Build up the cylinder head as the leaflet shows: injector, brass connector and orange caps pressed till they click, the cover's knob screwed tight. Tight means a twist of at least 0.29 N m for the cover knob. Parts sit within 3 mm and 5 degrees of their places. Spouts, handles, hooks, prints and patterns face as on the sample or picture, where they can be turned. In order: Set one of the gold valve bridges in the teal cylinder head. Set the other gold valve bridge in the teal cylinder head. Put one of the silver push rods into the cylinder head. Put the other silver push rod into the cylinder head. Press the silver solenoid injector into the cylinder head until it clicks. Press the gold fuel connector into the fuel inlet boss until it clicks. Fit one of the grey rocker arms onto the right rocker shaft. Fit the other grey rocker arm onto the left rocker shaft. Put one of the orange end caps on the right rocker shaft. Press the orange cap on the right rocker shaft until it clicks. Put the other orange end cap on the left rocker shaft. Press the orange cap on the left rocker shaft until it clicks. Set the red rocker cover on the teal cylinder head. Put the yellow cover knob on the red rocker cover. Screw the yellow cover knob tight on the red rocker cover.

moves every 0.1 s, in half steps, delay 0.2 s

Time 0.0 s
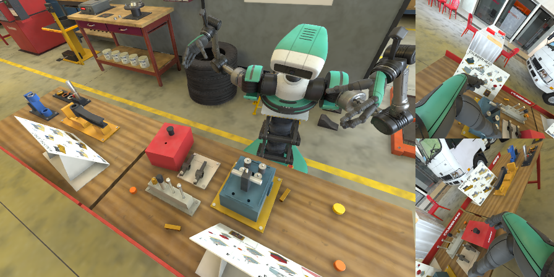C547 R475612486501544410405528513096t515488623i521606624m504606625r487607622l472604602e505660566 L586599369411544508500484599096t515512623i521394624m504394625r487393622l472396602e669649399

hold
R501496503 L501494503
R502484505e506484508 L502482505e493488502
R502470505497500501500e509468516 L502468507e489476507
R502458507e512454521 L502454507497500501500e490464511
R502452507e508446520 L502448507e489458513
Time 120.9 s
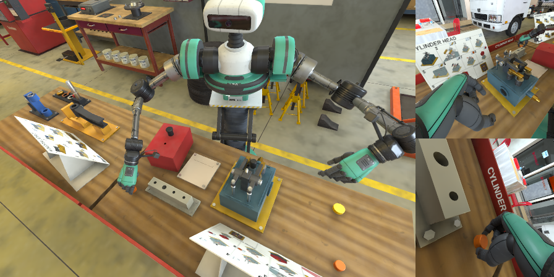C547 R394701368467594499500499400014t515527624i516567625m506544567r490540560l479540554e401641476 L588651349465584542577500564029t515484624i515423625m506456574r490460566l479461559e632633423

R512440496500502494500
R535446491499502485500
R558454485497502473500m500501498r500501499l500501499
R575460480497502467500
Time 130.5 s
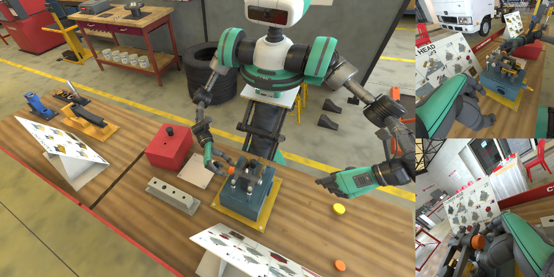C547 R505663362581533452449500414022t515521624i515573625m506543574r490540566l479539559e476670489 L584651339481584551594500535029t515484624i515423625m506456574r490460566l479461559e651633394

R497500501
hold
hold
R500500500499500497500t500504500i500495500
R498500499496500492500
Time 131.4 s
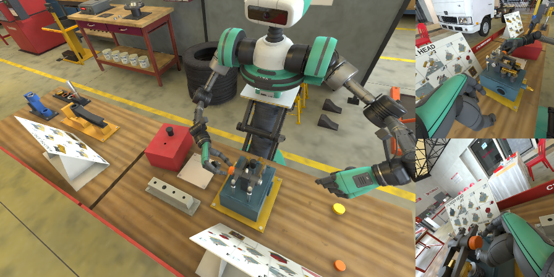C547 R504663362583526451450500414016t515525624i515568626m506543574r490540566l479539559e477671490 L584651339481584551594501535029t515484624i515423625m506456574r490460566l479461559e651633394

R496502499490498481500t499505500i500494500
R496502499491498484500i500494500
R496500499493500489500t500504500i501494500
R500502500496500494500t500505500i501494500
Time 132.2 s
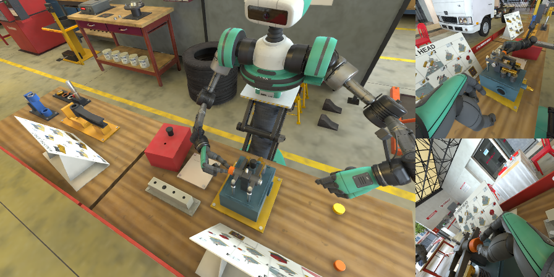C547 R503663362587507451451501413000t515535625i516554626m506544574r490540566l479539559e481674490 L584651339481584551594500535029t515484624i515423625m506456574r490460566l479461559e651633394

R513500492t500505500i500499500
R518500491t500506500
R522500491t501506498i501496499
R526502488t502512496i502489496m500500498r500500498l500501498
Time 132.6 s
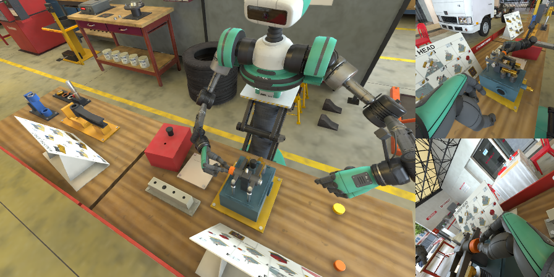C547 R503663361587507450450501413000t514538625i516552626m506544574r490540566l479539559e482674490 L583651340481584551594500535029t515484624i515423625m506456574r490460566l479461559e650633394

Rt502512496i502488496m500500497r500500497l501500497
R524502487t502514496i502489496m500500497
Rt502515495i502489495m500500497r500500497l501500497
Rt502510497i501495498m500500497r500500497
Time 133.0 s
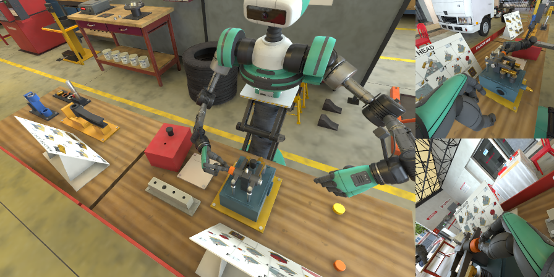C547 R504662361587506451450501413000t514539625i517549625m506544572r490540563l479539557e482674490 L583651340481584551594500535029t515484624i515423625m506456574r490460566l479461559e650633394

Rr500501498l500501499
R524504487t503519493i502486494m500500497r500501498l500501499 Lt500502500i501497500
R511504493m500500497r500501498l500501498 L507508487496500499500t500508500i501492500
R497504501t503520492i503485493m500500497r500501497 L508516477489500496500
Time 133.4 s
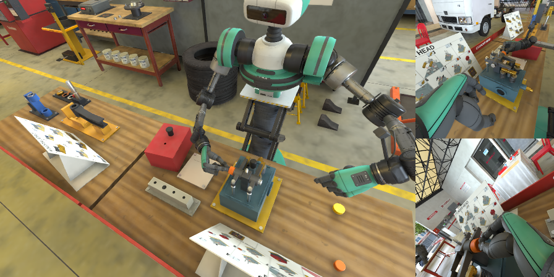C547 R504662362587506451451501413000t513539625i517549625m506544568r490541561l479540555e482674490 L583651340481584551594500535029t515484624i515423625m506456574r490460566l479461559e650633394

R477502511t503518492m500500497l500501498 L509524467480502495500i500495500
R460498522501500504500t503510496i502493497m500500497r500501497l500501498 L507528462473502493500
R453492526504498512500t502503499i501499500 L504530459470502489500
R458484523507494522500t502503499m500501500r500501500 L505534457466502488500
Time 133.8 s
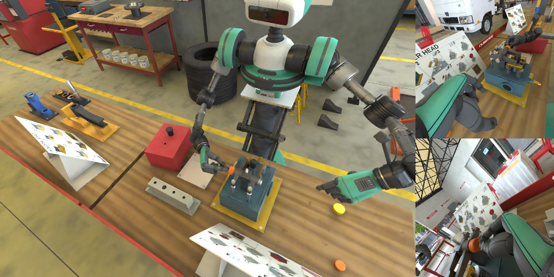C547 R500663363587508451451501413000t512541624i517550625m506544565r490542558l478541552e480674492 L586656333484590540594501534040t515491624i515416625m506456574r490460566l479461559e650633393

R467480516512492527500i501498499m500500502r500500502l500500502 L506536453464502489500
R477480511513490530500m500500503r500499503l501499502 L509538450464502489500
R483478507514490533500i501498499m500500503l501499502 L509540450466502488500
R483478505513490534500l501499502 L508540452466502488500
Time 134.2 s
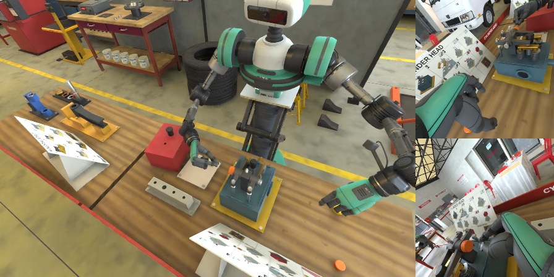C547 R492660368586527457456498410000t513540624i518551625m506544565r490542558l478541553e471667493 L587664322492598516595502532041t515491624i515415625m506456574r490460566l479461559e649634393

R483478507513490534500r500500501l500500501 L508538452464504489500
R485478507514490533500t501503499m500500501 L508538452464504489500
R485478505514492533500 L508538452464502489500
R488478504514490533500e473454480 L508540452465502490500
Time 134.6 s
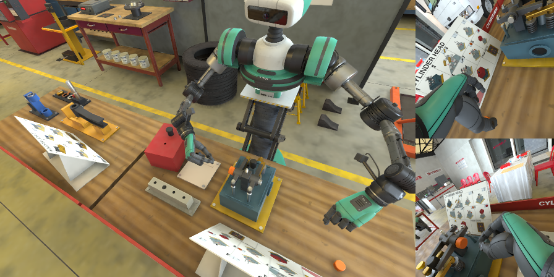C547 R489657369579552467463497407000t513541624i519552625m506544567r490541560l479540554e463659490 L589672311501600490596502529041t515491624i515415625m506456574r490460566l479461559e648636394

R487478506514490533500 L508540452465502490500
R485478505514490533500 L506542453466502488500
R488482504513492530500 L506542453464502487500
R488482504512492527500 L508542452464502489500
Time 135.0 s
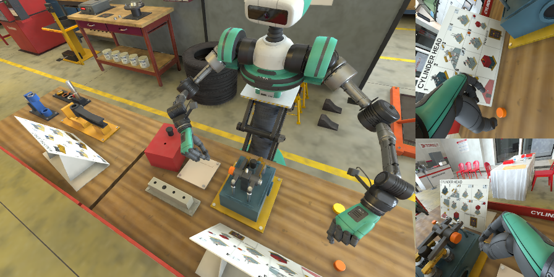C547 R486654371567570476469498405000t513541624i519552625m506544568r490542560l479540554e459651487 L591680301507595469596502528041t515491624i515415625m506456574r490460566l479461559e648638394

R492488504509494522500 L506550458467502491500
R495490502505496515500 L506558466473502493500
L503554480485502495500
R499496502501498503500 L501540492494500498500
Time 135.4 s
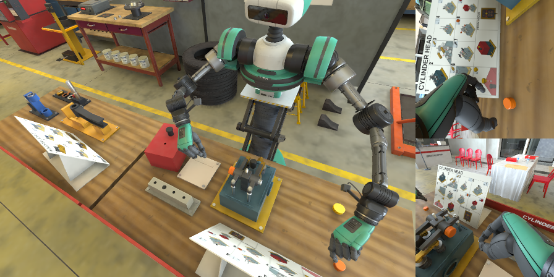C547 R483651372554583486474500403000t513541624i519552625m506544568r490542560l479540554e457644482 L592691289514583445597501526041t515491624i515415625m506456574r490460566l479461559e644644395

L501522498
L502508501
hold
hold
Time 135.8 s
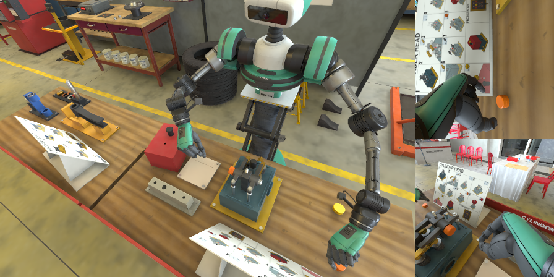C547 R483651372553584487475500403000t513541624i519552625m506544568r490542560l479540554e457644481 L593697288515581443597500526041t515491624i515415625m506456574r490460566l479461559e642646395

R500500500 L499526502t500497500i500503500
L501550503498500499500t500491500i500508500
L501552503t500487500i500512500
L500532500t500489500i500512500
L499516502t500490500i500511500
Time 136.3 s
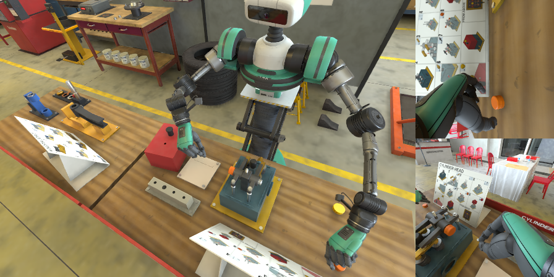C547 R483651372553584486475500403000t513541624i519552625m506544568r490542560l479540554e457644481 L593703288515581443597500526033t515486625i515420625m506456574r490460566l479461559e640649396

Lt500492500i500504500
Lt500497500i500504500
Li499501500
Lt500497499i500506499m500500499
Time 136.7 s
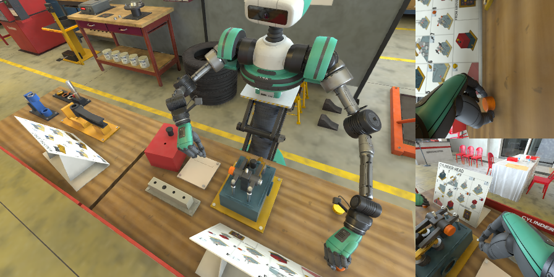C547 R483651372553584486475500403000t513541624i519552625m506544568r490542560l479540554e457644481 L593707288515581443597501526017t515475625i515431625m506456574r490460566l479461559e639650396

Ri500497499 Lt501491497i501511497m500500497r500500497l500500498
Lt501486496i502514496l501500497
Lm500500497r500500497
L500496500i502513497m500500497r500500497l501499497
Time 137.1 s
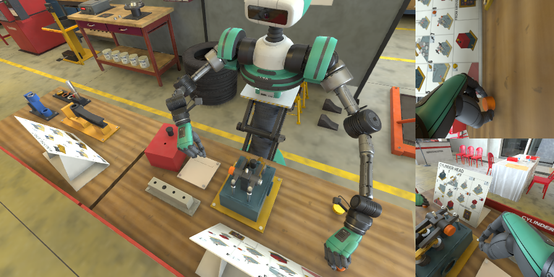C547 R483651372553584486475500403000t513541624i519552625m506544568r490542560l479540554e457644481 L593707288515581443597500526015t515474624i515433625m506456573r490460564l478461559e639650396

L500482500m500500497r500500497
L497464503503500503500m500500497l500500498
L487452512509498510500m500500497r500500497l500500498e522480497
L477450524517494517500
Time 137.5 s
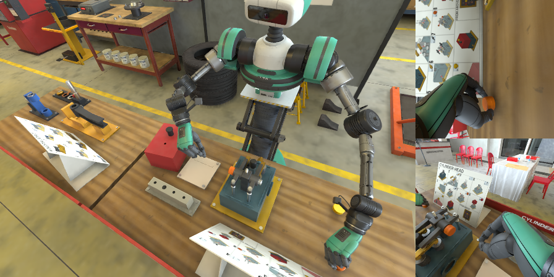C547 R483651372553584486475500403000t513541624i518551625m506544568r490542560l479540554e457644481 L593704288515581443597501526014t515474624i516433625m506456569r490460561l479460555e641649396

L470456532522492523500m500500497r500499497l500499498
L466462535525490526500
L463468538525490526500m500500497l500499498
L465470539525490526500m500499498r499499499
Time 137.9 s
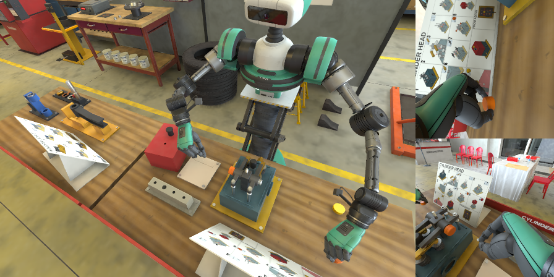C547 R483651372553584486475500403000t513541624i518551625m506544568r490542560l479540554e457644481 L587695294506589454595510531014t515474624i516433625m506456566r491460558l479459553e645646396

L465470539527492526500
L464470536527492526500
L464470536527490526500m500500499r500498499
L465472539525490526500
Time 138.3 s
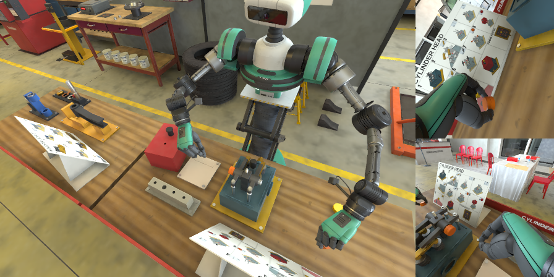C547 R483651372553584486475500403000t513541624i518551625m506544568r490542560l479540554e457644481 L579688303491595472589520540015t515474624i516433625m506455563r490459557l478459551e647645397

L465472539525492526500
L466470537527492526500
L466472537527490526500
Rt502504499 L465472539525490526500
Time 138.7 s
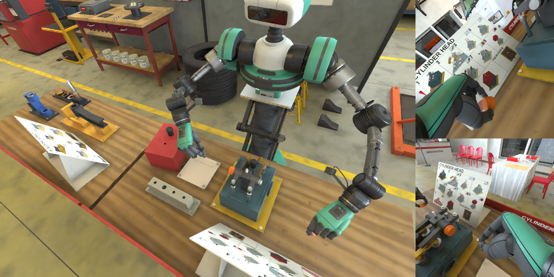C547 R483651372553584486475500403000t513541624i518551625m506544568r490542560l479540554e457644481 L571682312474596489582528551015t515474624i516433625m506455562r490457556l478459551e648646398

L465472539525492526500
L466472537527492526500
L465474539527490526500
L463474538525490526500e509502510
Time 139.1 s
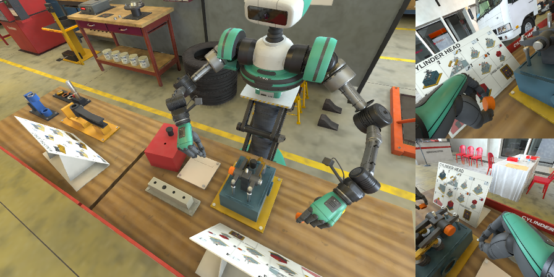C547 R483651372553584486475500403000t514541624i518552625m506544568r490542560l479540554e457644481 L563676320456590504572532562015t515474624i516433625m506455562r490457556l478459551e650648400

Rt501503499 L465474539525492526500
L465474539525492526500
L464476540527492526500
L463474540527490526500
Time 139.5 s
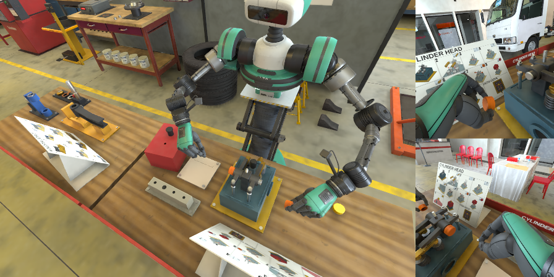C547 R483651372553584486475500403000t514541624i518552625m506544568r490542560l479540554e457644481 L555670329439578517561532572015t515474624i516433625m506455562r490457556l478459551e652649403

L463476538524492523500
L464480536521494520500
L466486530514496514500
L469492523506498508500
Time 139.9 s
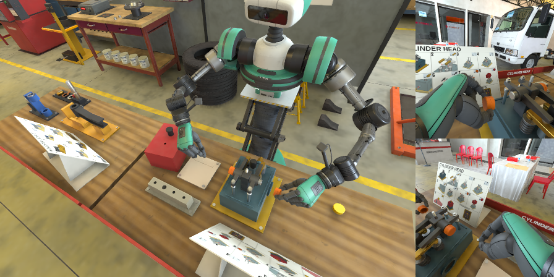C547 R483651372553584486475500403000t514541624i518552625m506544568r490542560l479540554e457644481 L546664337426562525551528581015t515474624i516433625m506455562r490457556l478459551e653651405

L481498512
hold
hold
hold
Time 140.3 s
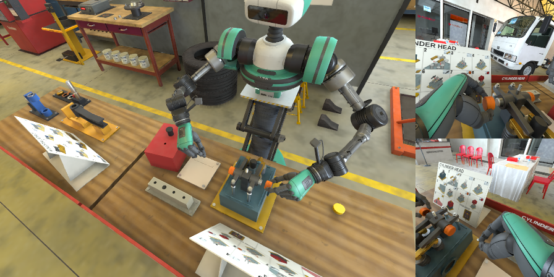C547 R483651372553584486475500403000t514541624i518552625m506544568r490542560l479540554e457644481 L541663342422557527548527583015t515474624i516433625m506455562r490457556l478459551e652652405

L492500506500496500500
L483500511502494501500
L483498511
L488498509500498500500
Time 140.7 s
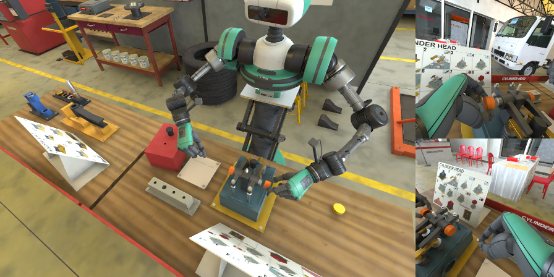C547 R483651372553584486475500403000t514541624i518552625m506544568r490542560l479540554e457644481 L540663342422557526547527584015t515474624i516433625m506455562r490457556l478459551e652652405

L491498507
L492500506
L490500505
L490500505e499494496
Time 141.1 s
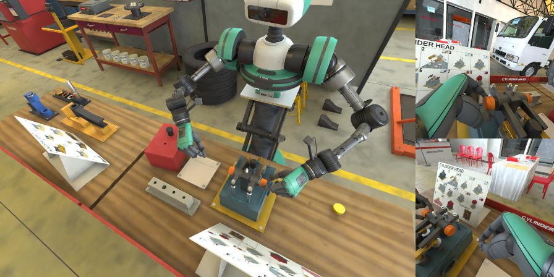C547 R483651372553584486475500403000t514541624i518552625m506544568r490542560l479540554e457644481 L537663344421556525546526585015t515474624i516433625m506455562r490457556l478459551e652652405

L494500504e501494496
hold
hold
hold
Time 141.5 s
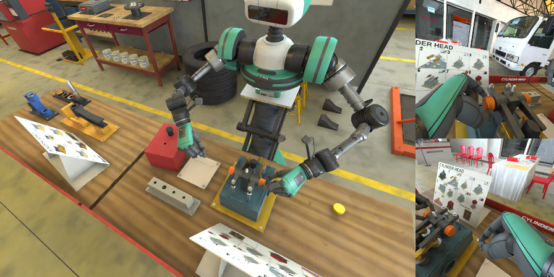C547 R483651372553584487475500403000t514541624i518552625m506544568r490542560l479540554e457644481 L536663344421556525546527585015t514474624i515433625m506455562r490457556l478459551e652651404

Lt501491498i501510497
Lt500497499i500504499
Lt500501500i500499500
Lt500501500
Lt501502500i501498500
Lt501502500i501498500
Lt501503500i501497500
Lt500501500i500497500m500500501
Lt500501500m500501505r500501502l501502503
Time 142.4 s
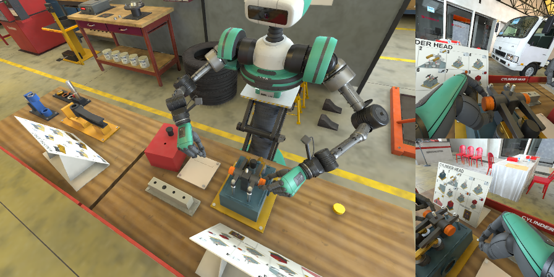C547 R483651372553584486475500403000t514541624i518552625m506544568r490542560l479540554e457644481 L535663345421556525546526585020t515477624i516430625m506455562r490457556l478459551e651651404

Lm500502507r500502506l500502505
Lt500501500m500502508r500502504l500501504
Lm500500506r500503504l500500502
L502498501m500499505r500501505l500500502
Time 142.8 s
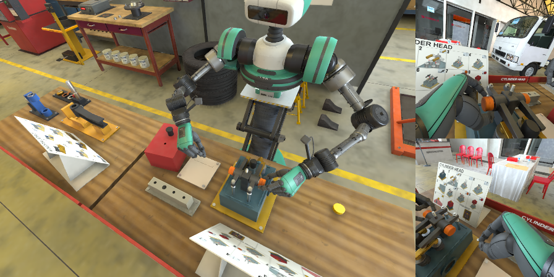C547 R483651372553584486475500403000t514541624i518552625m506544568r490542560l479540554e457644481 L535663345421556525546526585021t515478624i516428625m506457569r490459560l478461555e651651404

L508498496
Ri500498499 L516498491
L521500488l501500502
L519500490t500501501r500500501
